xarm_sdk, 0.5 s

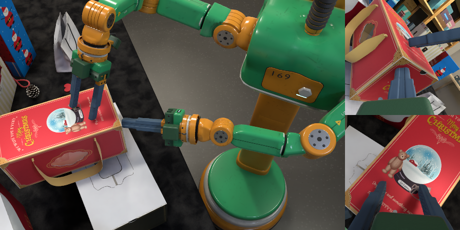R 381 -431 1037, 47 -9 -88, -19 -98 0, 50. L 357 -330 1003, 22 -97 -13, -55 -24 80, 0. Camera 736 -43 1742, -50 -22 -84, -40 91 0
right.set_servo_cartesian([380.9, -431.4, 1037.3, -179.8, -28.7, -11.1])
right.set_gripper_position(531)
left.set_servo_cartesian([357.4, -330.4, 1003.1, 99.5, -36.0, 7.2])
left.set_gripper_position(0)

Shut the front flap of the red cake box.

right.set_servo_cartesian([380.7, -431.6, 1033.4, -179.5, -28.1, -11.0])
right.set_gripper_position(529)
left.set_servo_cartesian([350.6, -325.0, 1001.7, 102.0, -35.7, 5.8])
left.set_gripper_position(2)
